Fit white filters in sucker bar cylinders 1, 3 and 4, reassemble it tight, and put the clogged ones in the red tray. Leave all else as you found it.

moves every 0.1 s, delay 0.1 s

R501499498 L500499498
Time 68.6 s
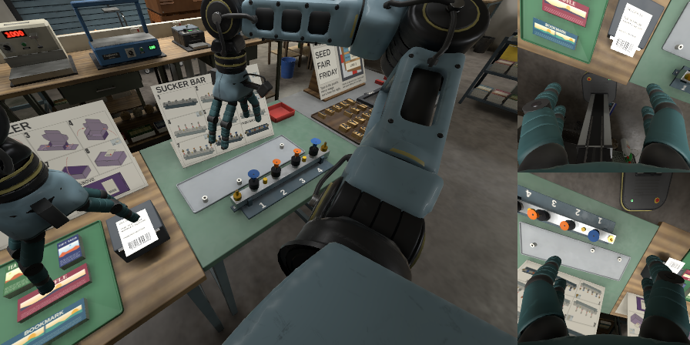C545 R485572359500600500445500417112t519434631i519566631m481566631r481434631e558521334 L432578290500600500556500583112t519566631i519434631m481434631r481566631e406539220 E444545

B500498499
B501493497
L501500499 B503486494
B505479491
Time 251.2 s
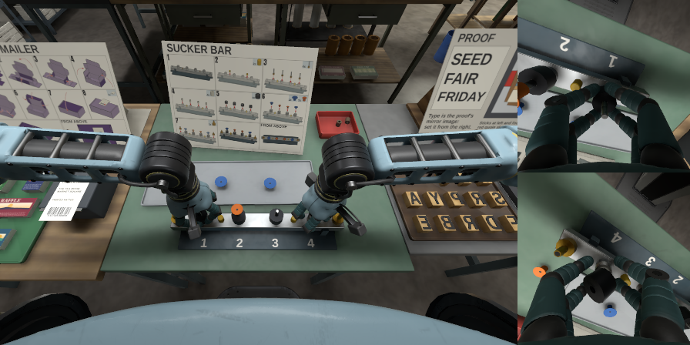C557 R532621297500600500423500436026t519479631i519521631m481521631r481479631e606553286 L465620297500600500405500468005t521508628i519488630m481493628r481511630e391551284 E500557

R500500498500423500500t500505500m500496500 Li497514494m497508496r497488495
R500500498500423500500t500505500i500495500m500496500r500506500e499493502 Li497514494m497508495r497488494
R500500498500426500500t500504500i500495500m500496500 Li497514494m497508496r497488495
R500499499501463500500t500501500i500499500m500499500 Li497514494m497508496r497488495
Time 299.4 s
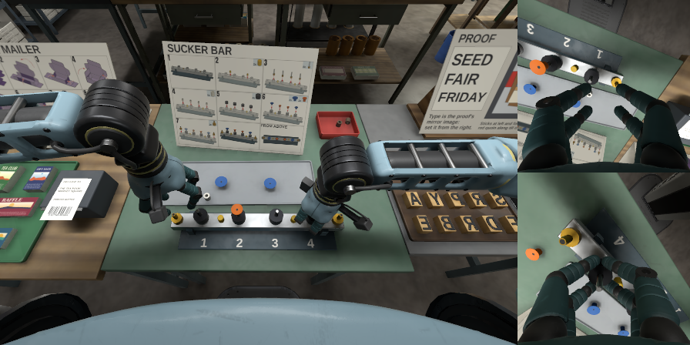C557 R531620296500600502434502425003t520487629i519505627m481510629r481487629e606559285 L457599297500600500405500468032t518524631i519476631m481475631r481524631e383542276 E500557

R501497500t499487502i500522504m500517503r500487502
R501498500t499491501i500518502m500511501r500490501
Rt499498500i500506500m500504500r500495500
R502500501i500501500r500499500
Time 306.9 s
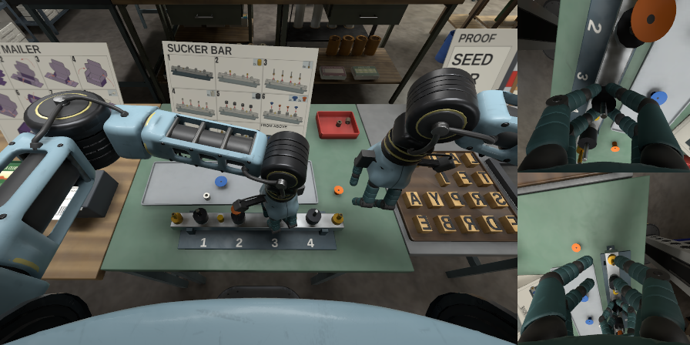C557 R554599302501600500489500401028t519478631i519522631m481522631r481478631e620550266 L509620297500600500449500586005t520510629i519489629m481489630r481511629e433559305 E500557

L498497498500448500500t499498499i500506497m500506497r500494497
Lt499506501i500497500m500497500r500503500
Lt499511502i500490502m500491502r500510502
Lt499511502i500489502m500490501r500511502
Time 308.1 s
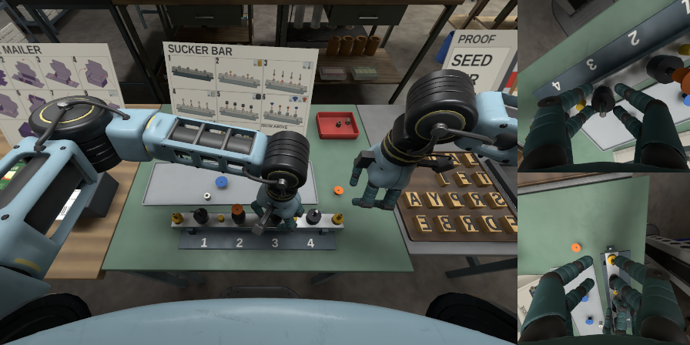C557 R554599302501600500489500401028t519478631i519522631m481522631r481478631e620550266 L509620297500600500418500557028t519522631i519478631m481478631r481522631e433560305 E500557

L499499499500576500500
L499500499500577500500
L499500499500577500500
L499500499500577500500
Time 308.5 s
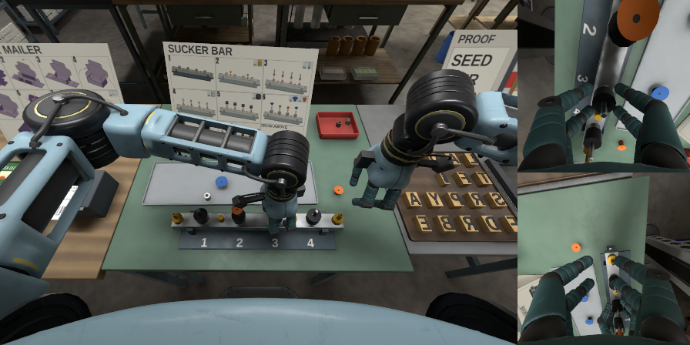C557 R554599302501600500489500401028t519478631i519522631m481522631r481478631e620550266 L509620297500600500489500599028t519522631i519478631m481478631r481522631e433557305 E500557

L499499499500577500500
L499499499500577500500
L499499499500577500500
L499500499500577499500
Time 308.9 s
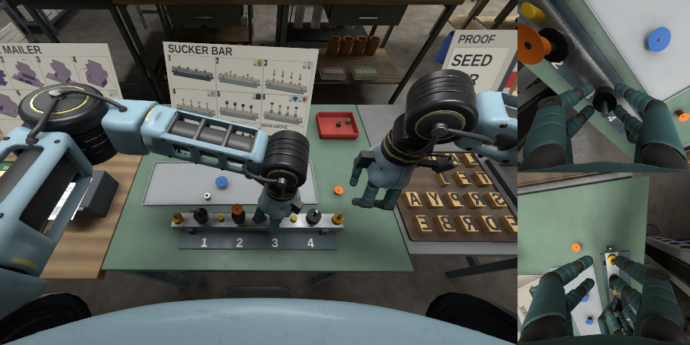C557 R554599302501600500489500401028t519478631i519522631m481522631r481478631e620550266 L509620297500600499571500570028t519522631i519478631m481478631r481522631e433555306 E500557

L499500499500577499500
L499500499500577500500
L499499499500577500500
L499499499500577500500
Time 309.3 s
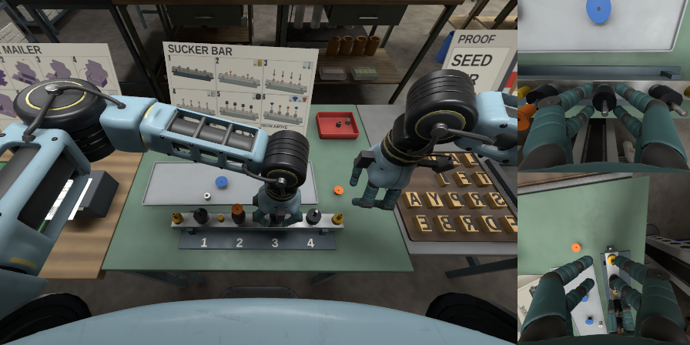C557 R554599302501600500489500401028t519478631i519522631m481522631r481478631e620550266 L509620297500600499597500477028t519522631i519478631m481478631r481522631e434553306 E500557

L499500499500577500500
L499500499500577500500
L499500499500577500500t500495500i500505500m500505500r500495500
L499499499500576500500
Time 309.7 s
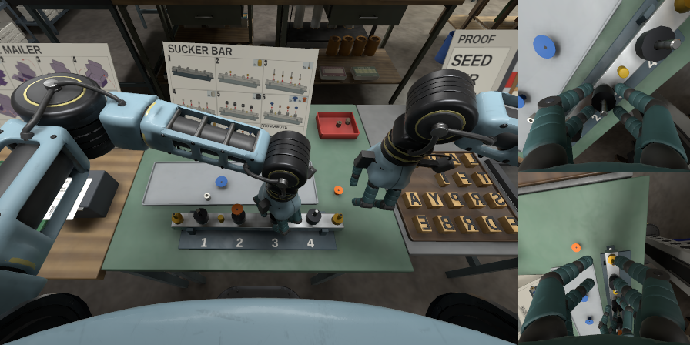C557 R554599302501600500489500401028t519478631i519522631m481522631r481478631e620550266 L509620297499600500552500415028t519522631i519478631m481478631r481522631e434552306 E500557

L499499499500576500500t500495500i500505500m500505500r500495500
L499500499500577500500t500495500i500505500m500505500r500495500
L499500499500577500500t500499500i500502500m500502500r500498500
L499500499500577500500t500497499i500507498m500506498r500494498
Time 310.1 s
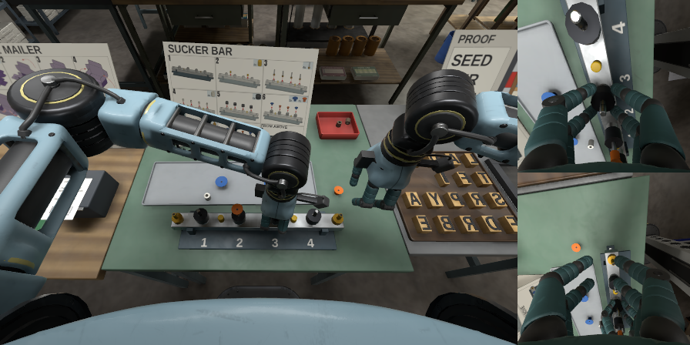C557 R554599302501600500489500401028t519478631i519522631m481522631r481478631e620550266 L509620297500600500467500406017t519516631i519483631m481484631r481517631e435550306 E500557

L499499499500550500500t500494497i500512495m500511495r500489495
L499499499500503500500t500491496i500516493m500515493r500485493
L499499499500459500500r500488495
L499499498500434500500t500492497i500514494m500513495r500489496
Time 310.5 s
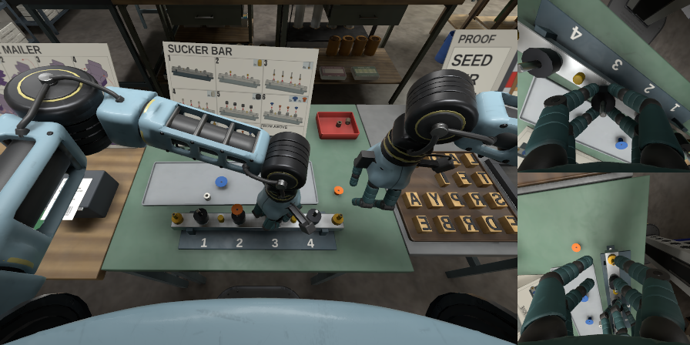C557 R554599302501600500489500401028t519478631i519522631m481522631r481478631e620550266 L509620297500600500423500437009t519512629i519487630m481489629r481511629e434550306 E500557

L499498498500425500500
L499498498500423500500
L499498499500423500500e499502500
L498498499500423500500i500514495
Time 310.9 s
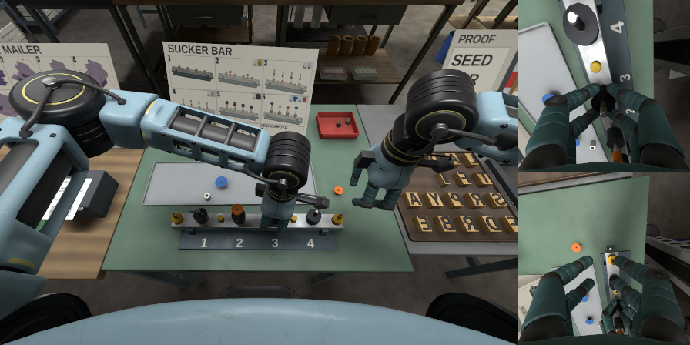C557 R554599302501600500489500401028t519478631i519522631m481522631r481478631e620550266 L509620297499600500486500401008t519511629i519487630m481489630r481511629e435551306 E500557

L498499499501423500500
L498499499501423500500
L499499499501423500500
L499499499500423499500
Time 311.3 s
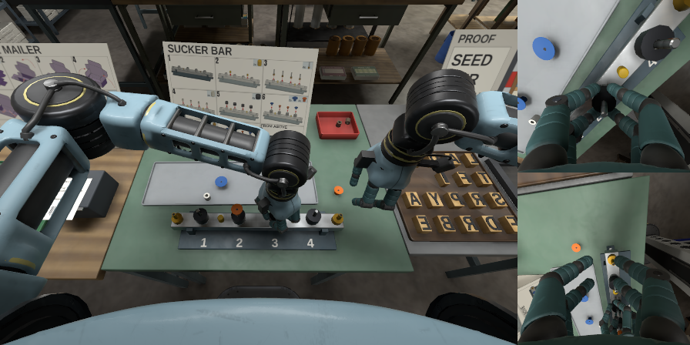C557 R554599302501600500489500401028t519478631i519522631m481522631r481478631e620550266 L509620297499600499568500427008t519512629i519488630m481490630r481511629e434552306 E500557

L499499499500423499500
L499499499501423500500e499502500
L499499499501423500500r500487495
L499499499500423500500
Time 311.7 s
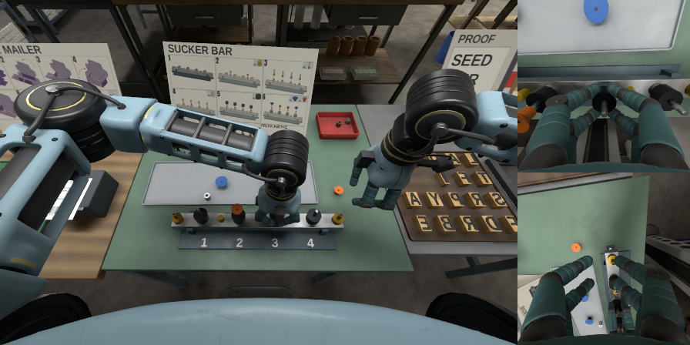C557 R554599302501600500489500401028t519478631i519522631m481522631r481478631e620550266 L509620297500600499598500519008t519512629i519488630m481490630r481511630e434554306 E500557

L498499499500423500500
L498499499500423500500
L498499499500423500500
L498499499500422500500
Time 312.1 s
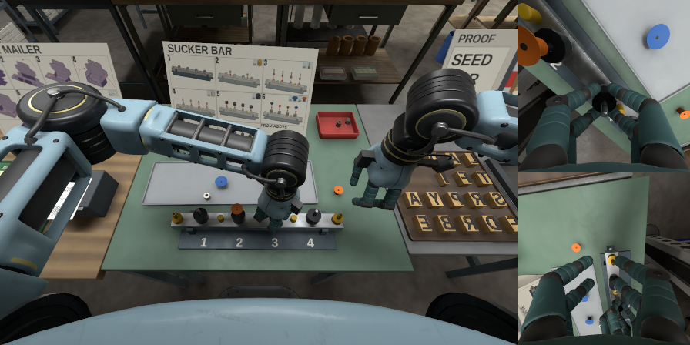C557 R554599303501600500489500401028t519478631i519522631m481522631r481478631e620550266 L509620297501600500547500589008t519512629i519488630m481490630r481511630e433556305 E500557

L498499499500422500500
L498499499500423500500
L498499499500423500500t499496499i500507497m500506497r500494497e500503500
L498499499500423500500t500501500i500501500m500501500r500501500
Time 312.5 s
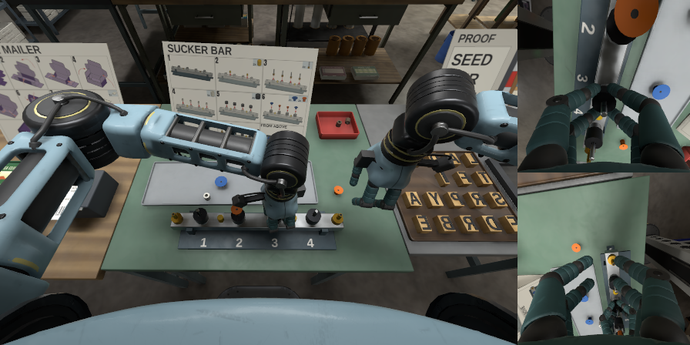C557 R554599302501600500489500401028t519478631i519522631m481522631r481478631e620550266 L509620297501600500470500595008t519512629i519488630m481490630r481511630e433558305 E500557

L498499498500436500500t500502500i500498500m500498500r500502500
L498499498500460500500t500504500i500496500m500496500r500504500
Lt500507501i500493500m500492500r500508501
Lt499509501i500492500m500491500r500510501
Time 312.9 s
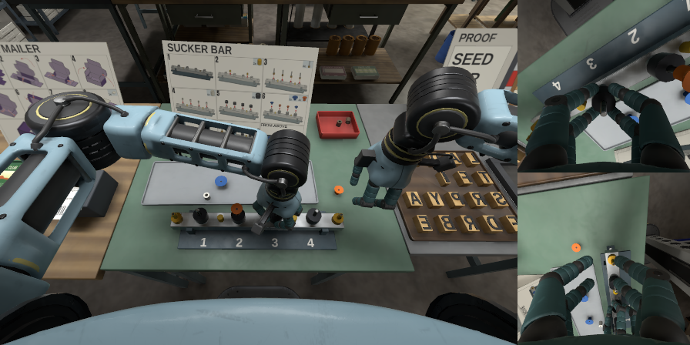C557 R554598302501600500489500401028t519478631i519522631m481522631r481478631e620550266 L509619297500600501413500549013t519514630i519485631m481487630r481513630e433558305 E500557

Lt499505501i500492500m500491500r500509501
Li500497500r500504500
L499500500500504500500m500499500r500501500
L499500500500525500500i500501500
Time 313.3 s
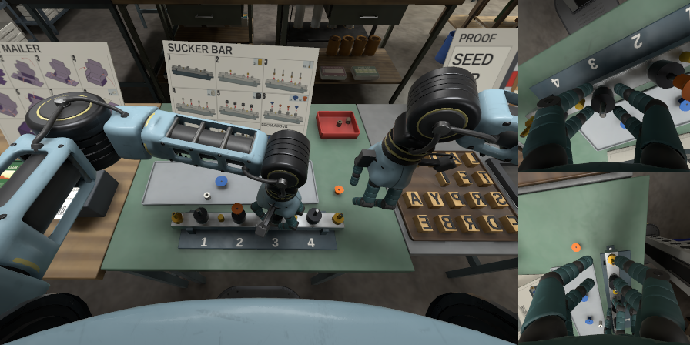C557 R554598303501600500489500401028t519478631i519522631m481522631r481478631e620550266 L509619297500600501411500545028t518521631i519477631m481477630r481522631e433559305 E500557

L499499499500549500500
L499499499500567500500t500501500
L499499498500574500500
L499500499500576500500m500500501
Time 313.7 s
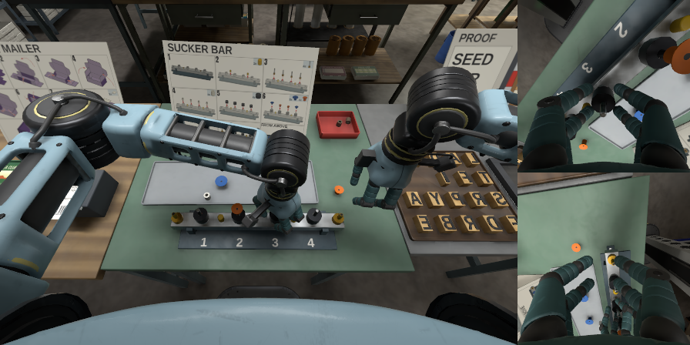C557 R554598302501600500489500401028t519478631i519522631m481522631r481478631e620550266 L509619297500600500438500579027t518521631i519478631m481478630r481522631e433557305 E500557

L499500499500577500500
L499500499500577500500
L499499499500577500500
L499499499500577500500
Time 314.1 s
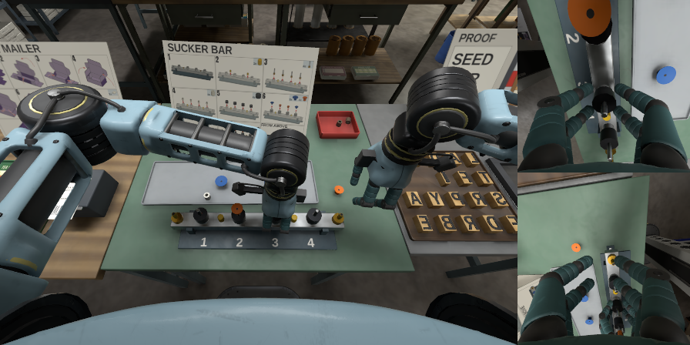C557 R554598302501600500489500401028t519478631i519522631m481522631r481478631e620550266 L509619297501600500523500597028t518522631i519478631m481478631r481522631e433555305 E500557

L499499499500577500500
L499500499500577500500
L499500499500577500500
L499499499500577500500
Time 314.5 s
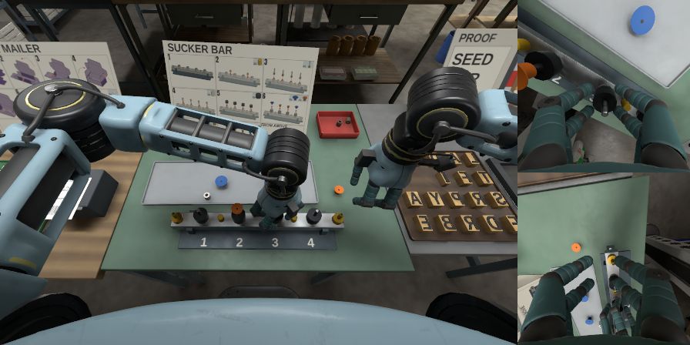C557 R554598302501600500489500401028t519478631i519522631m481522631r481478631e620550266 L509619297500600499590500543028t518522631i519478631m481478631r481522631e434554306 E500557

L499499499500577499500
L499499499500577499500
L499500499500577500500
L499500499500577500500
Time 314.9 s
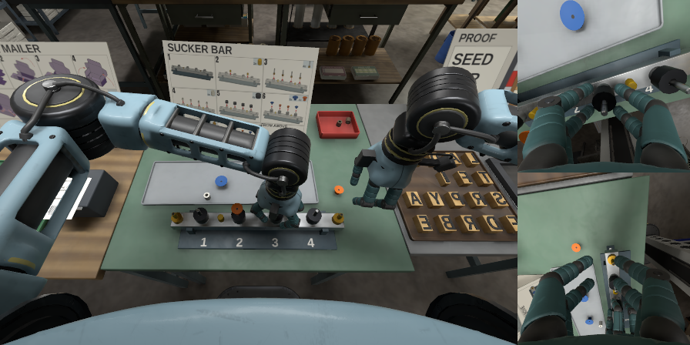C557 R554598302501600500489500401028t519478631i519522631m481522631r481478631e620550266 L509619297500600499590500456028t518522631i519478631m481478631r481522631e434552306 E500557

L499500499500577500500t500496500i500504500m500505500r500496500
L499499499500577500500
L499499499500577500500t500496500i500504500m500505500r500496500e502494500
L499499499500577500500t500496500i500504500m500505500r500496500
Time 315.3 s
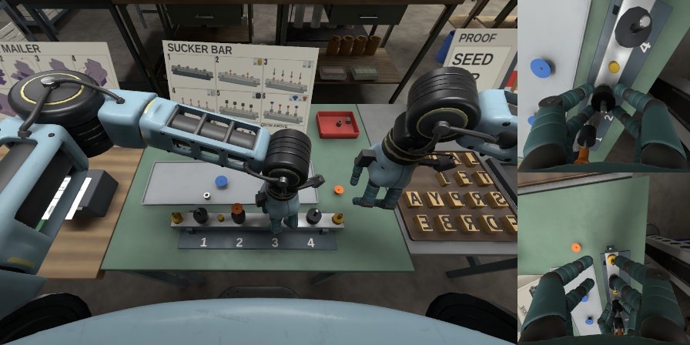C557 R554598302501600500489500401028t519478631i519522631m481522631r481478631e620549266 L509619297499600500510500401022t518519631i519481631m481482631r481519631e435550306 E500557

L499500499500577500500t500496500i500504500m500505500r500496500
L499500499500577500500t500496500i500504500r500496500
L499500499499569500500t500499500i500502500m500503499r500498500
L499499499499527500500t500496498i500508497m500508496r500493497
